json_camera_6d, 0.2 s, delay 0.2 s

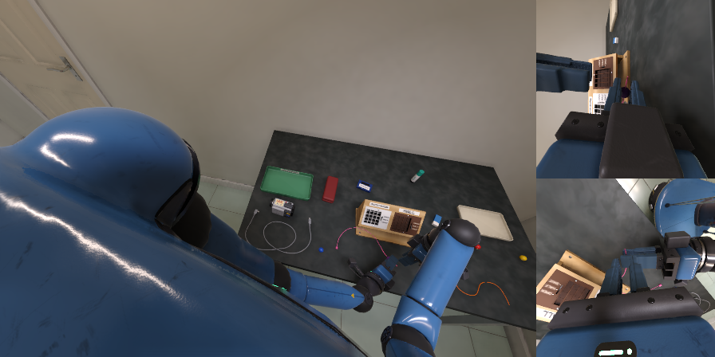R 479 279 710, -10 61 78, -77 45 -45, 18. L 461 310 768, 78 -30 55, -21 71 67, 18. Base. Camera 855, 0 -58 -81
{"right": {"position": [0.479, 0.279, 0.710], "rotation": [0.625, 0.651, -0.431, -0.775, 0.448, -0.447], "gripper": 0.018}, "left": {"position": [0.461, 0.310, 0.768], "rotation": [0.596, 0.639, -0.486, -0.208, 0.708, 0.675], "gripper": 0.018}, "base": [0.000, 0.000, 0.000]}

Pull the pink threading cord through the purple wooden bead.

{"right": {"position": [0.487, 0.320, 0.734], "rotation": [0.593, 0.656, -0.468, -0.801, 0.417, -0.430], "gripper": 0.018}, "left": {"position": [0.461, 0.310, 0.768], "rotation": [0.597, 0.638, -0.486, -0.208, 0.708, 0.675], "gripper": 0.000}, "base": [0.000, 0.000, 0.000]}
